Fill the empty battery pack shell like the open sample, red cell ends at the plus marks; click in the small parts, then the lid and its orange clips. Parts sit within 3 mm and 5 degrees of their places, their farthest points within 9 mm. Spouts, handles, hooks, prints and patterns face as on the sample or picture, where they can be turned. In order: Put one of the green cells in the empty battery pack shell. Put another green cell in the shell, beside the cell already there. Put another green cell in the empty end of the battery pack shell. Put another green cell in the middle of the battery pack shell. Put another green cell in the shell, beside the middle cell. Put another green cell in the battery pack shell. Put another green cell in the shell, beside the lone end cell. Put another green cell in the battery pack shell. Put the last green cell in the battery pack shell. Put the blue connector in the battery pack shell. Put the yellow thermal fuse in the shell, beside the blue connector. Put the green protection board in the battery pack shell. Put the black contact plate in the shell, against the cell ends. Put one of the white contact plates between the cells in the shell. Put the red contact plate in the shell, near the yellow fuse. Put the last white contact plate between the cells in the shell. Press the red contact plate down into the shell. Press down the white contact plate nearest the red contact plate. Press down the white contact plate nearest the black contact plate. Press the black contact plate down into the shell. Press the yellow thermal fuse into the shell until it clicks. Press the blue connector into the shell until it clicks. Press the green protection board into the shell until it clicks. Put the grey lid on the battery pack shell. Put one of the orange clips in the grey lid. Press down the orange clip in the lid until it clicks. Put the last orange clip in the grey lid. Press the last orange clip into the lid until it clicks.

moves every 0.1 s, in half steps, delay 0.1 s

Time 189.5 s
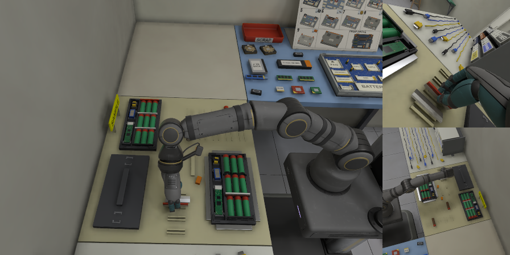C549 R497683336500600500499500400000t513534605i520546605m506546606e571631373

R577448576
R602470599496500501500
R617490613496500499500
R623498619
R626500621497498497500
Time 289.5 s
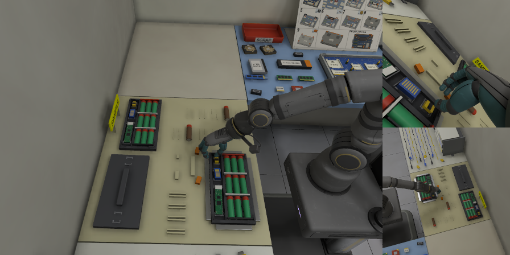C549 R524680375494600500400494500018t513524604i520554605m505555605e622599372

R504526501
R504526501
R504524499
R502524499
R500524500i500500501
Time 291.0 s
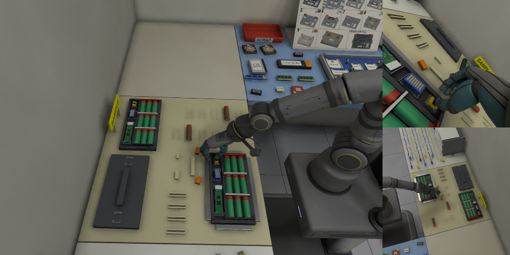C549 R525682375495600501400495500015t513526604i520554606m505555605e622599372

R500520500t501490502i500502500m500502500
R499506498t500489502
R498488494t500488502
R497476465t500488502
R495470434t501490501
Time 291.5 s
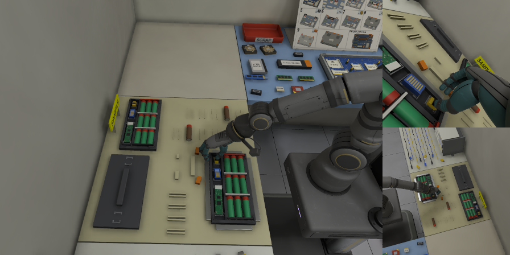C549 R525681374495600500400495500024t513520606i520556606m505556605e622599372

R495482426t500501499
R495500439t500506499
R496514461
R496520482t500504499
R498522494
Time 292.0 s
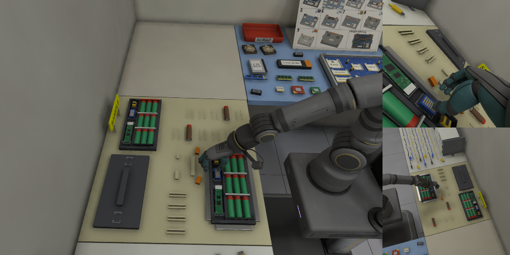C549 R524680362495600501400495500024t513520605i520556606m505557605e623599370

R500522500
R501522502
R503524501t500501500
hold
R501524504
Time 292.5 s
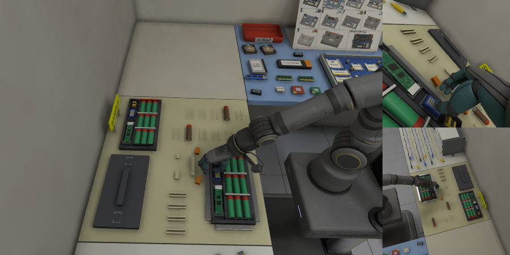C549 R524681362494600500400494500022t512522604i520556606m505557605e621599371

Rt501500501
hold
R502522506500500500500t502500501
Rt503500502
hold
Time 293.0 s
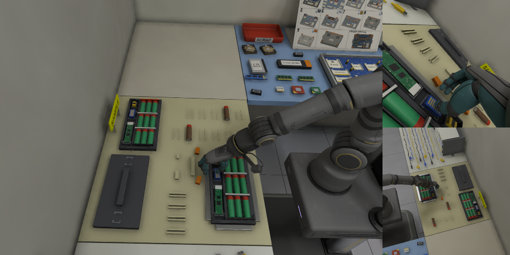C549 R524682361495600500400495500021t511522604i520556606m505557605e620599371

hold
Rt504499501
hold
hold
hold
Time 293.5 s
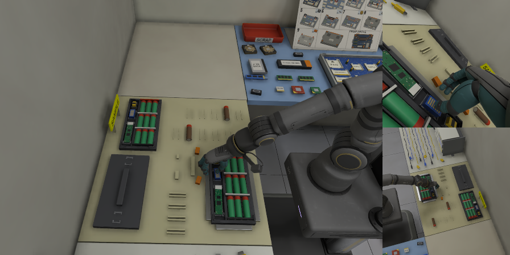C549 R524682361495600500400495500021t511522604i520556606m505557605e620599371

Rt505499501
hold
R502522506
R502508506t505499501
R503492501
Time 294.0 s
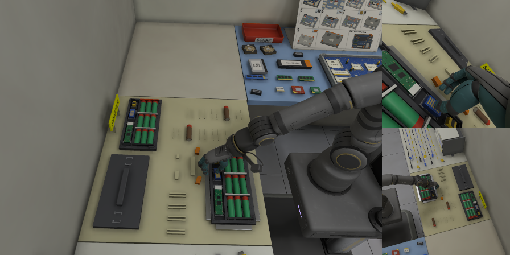C549 R524682361496600500400496500021t512522604i520556606m505557605e620599371

R501480470t505499501
R499470433
R497474402t499500500
R497488389t497500499
R497508408
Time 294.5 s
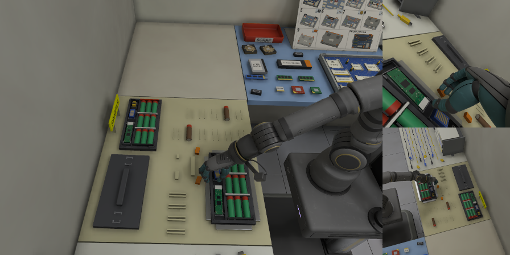C549 R524678351495600501400495500022t516522605i520556606m505557605e622599369

R497522440t498500499
R497528472
R499528490
R499524498
R501522502e485502511
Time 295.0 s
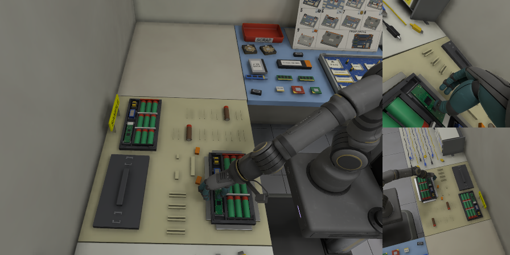C549 R524682341495600500400495500022t513522604i520556606m505557605e616600371

R501520502
R501524504
R501524504
Rt501499501
hold
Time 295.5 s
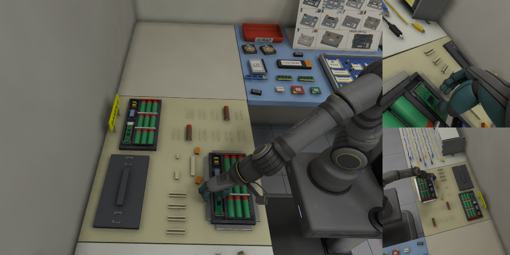C549 R524683340495600500400495500021t512523603i520556606m505557605e614600373

Rt502498502
hold
Rt502498503
Rt502497503
Rt503497502
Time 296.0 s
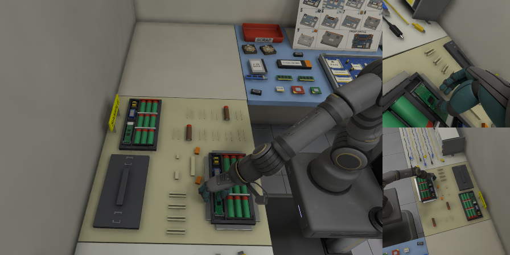C549 R524683340495600500400495499020t511523604i520556606m505557605e614600373

Rt503497502
hold
Rt504497501
Rt504496501
Rt505496501
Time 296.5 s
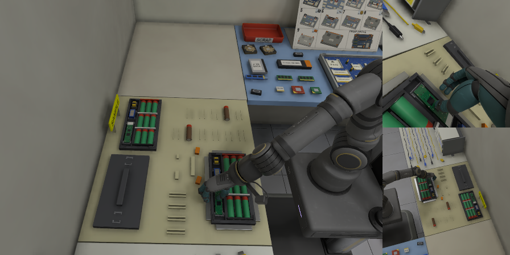C549 R524683340496600500400496499021t511523605i520556606m505557605e613600373

hold
hold
Rt505496501
Rt506496501
hold
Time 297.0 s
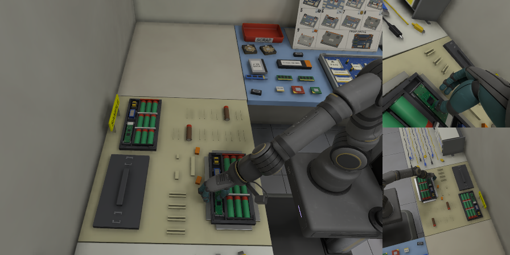C549 R524683340496600500400496499021t512522604i520556606m505557605e613600373

hold
Rt506496502
hold
hold
hold
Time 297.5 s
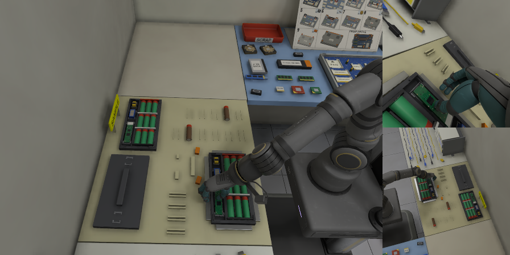C549 R524683340496600500400496499021t512523604i520556606m505557605e613600373

Rt506495502
hold
hold
Rt507495501
hold
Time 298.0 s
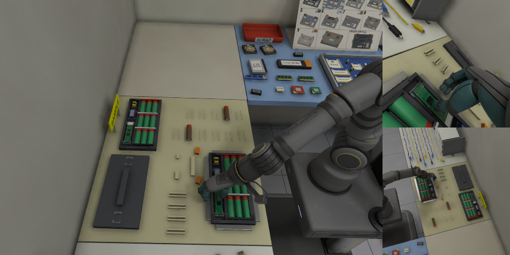C549 R524683340496600500400496499021t512522605i520556606m505557605e613600373

hold
hold
hold
hold
hold
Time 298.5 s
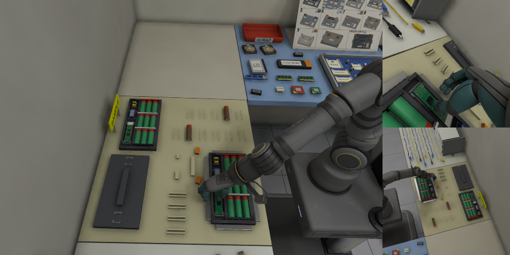C549 R524683340496600500400496499022t512522604i520556606m505557605e613600373

hold
Rt507495502
hold
hold
hold
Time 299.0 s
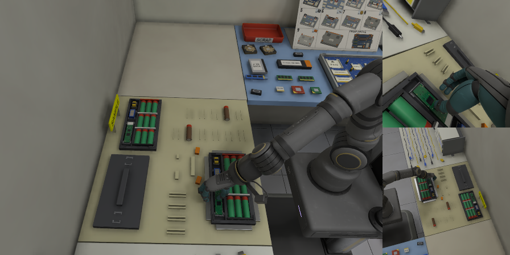C549 R524683340496600500400496499021t513522605i520556606m505557605e613600373

hold
Rt507494501
hold
hold
hold
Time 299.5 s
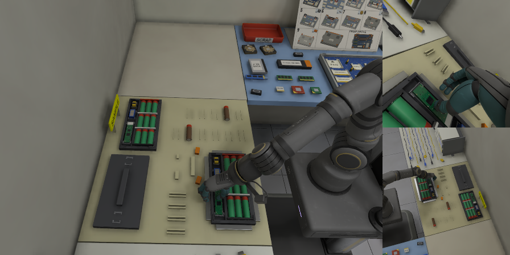C549 R524683340496600500400496499022t513522604i520556606m505557605e613600373

hold
hold
hold
hold
hold
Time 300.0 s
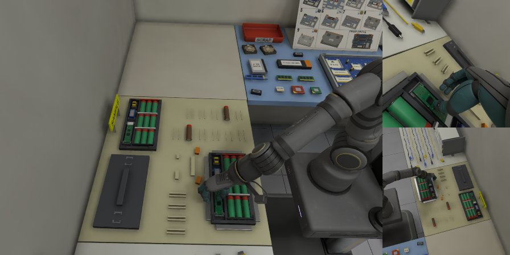C549 R524683340496600500400496499022t513522604i520556606m505557605e613600373

hold
hold
hold
hold
hold
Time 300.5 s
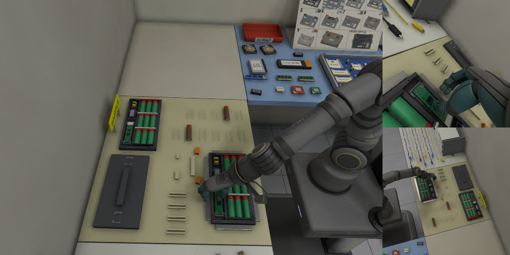C549 R524683340496600500400496499022t513522604i520556606m505557605e613600373

hold
hold
Rt507495502
hold
hold
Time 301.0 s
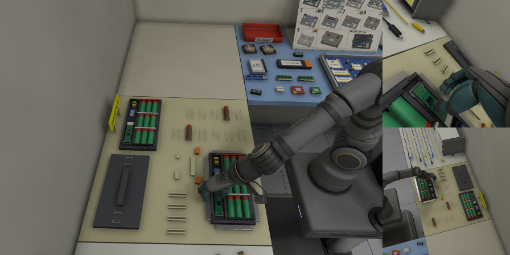C549 R524683340496600500400496499022t513522604i520556606m505557605e613600373

hold
hold
hold
hold
hold
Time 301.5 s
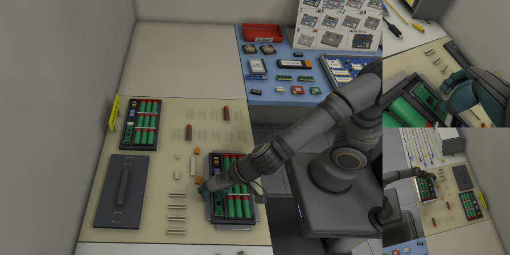C549 R524683340496600500400496499022t513522604i520556606m505557605e613600373

hold
hold
hold
hold
hold
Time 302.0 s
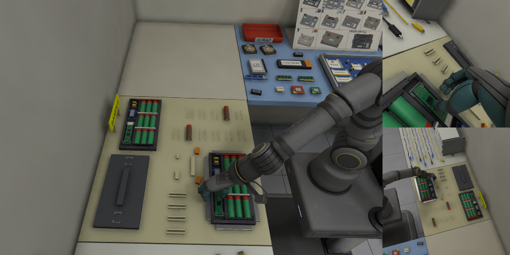C549 R524683340496600500400496499022t513522604i520556606m505557605e613600373

hold
hold
hold
hold
hold
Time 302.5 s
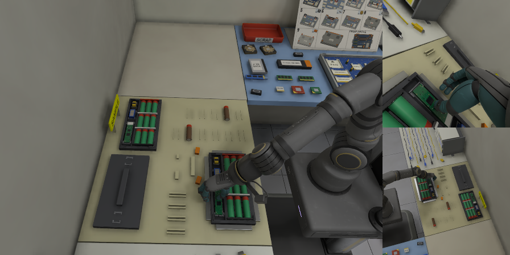C549 R524683340496600500400496499022t513522604i520556606m505557605e613600373

hold
hold
hold
hold
R501510504
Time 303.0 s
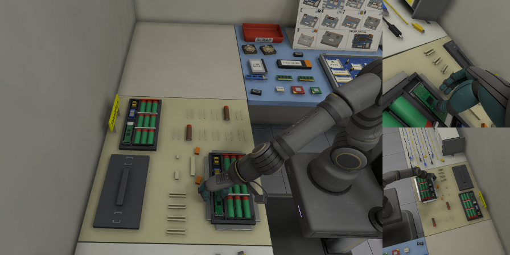C549 R524683340496600500400496499022t513522604i520556606m505557605e613600373

R501496504
R501472504t507495501
R503450503
R503440503t499500500
R501450502t495503499
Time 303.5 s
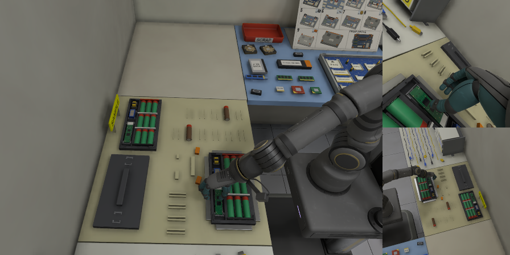C549 R524678341495600500400495500026t519518606i520556606m505557605e617600371

R500470500t494504499
hold
hold
hold
hold
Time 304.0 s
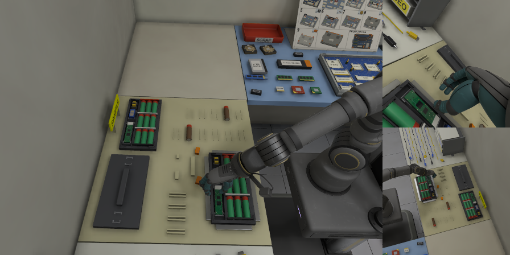C549 R524673341495600500400495500022t513522605i520556606m505557605e621599369

hold
hold
R501502502
hold
hold
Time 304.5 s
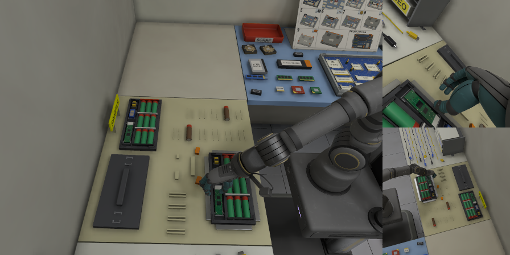C549 R524673341495600500400495500022t513522605i520556606m505557605e621599369

R499500503
hold
hold
hold
hold
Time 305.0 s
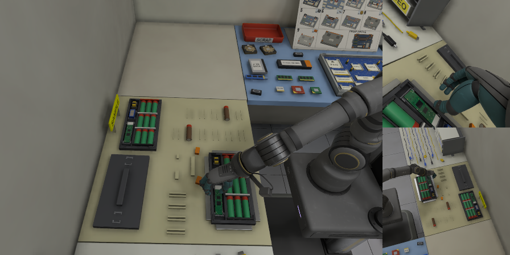C549 R524673341495600500400495500022t513522605i520556606m505557605e621599369

B504496500
B513487500
B525476499
R496502506 B533469499
B535467499
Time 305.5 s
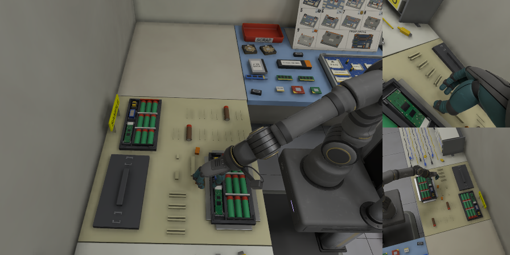C549 R517673348495600500400495500022t513522605i520556606m505557605e616599374

B530471500
B520480500
B509492500
hold
hold
